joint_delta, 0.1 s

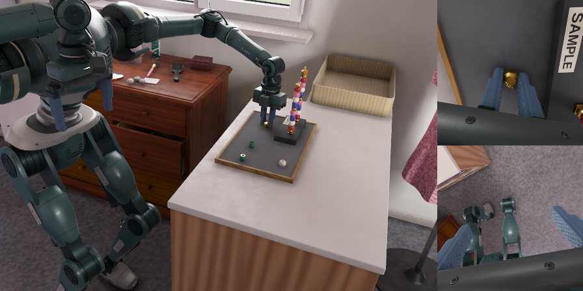R joints 130 52 -102 115 -60 98 -117, 363 -205 302, 0 0 -100, 0 -100 0, 110. L joints 89 72 -106 82 -88 72 -84, 453 487 29, 1 -1 -100, 100 -6 1, 20. Torso joints 355. Base. Camera 991 -664 685, -46 72 -52, 82 56 5

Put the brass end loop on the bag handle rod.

R500501500501500500500500 L509505505506499514501480 B500500500
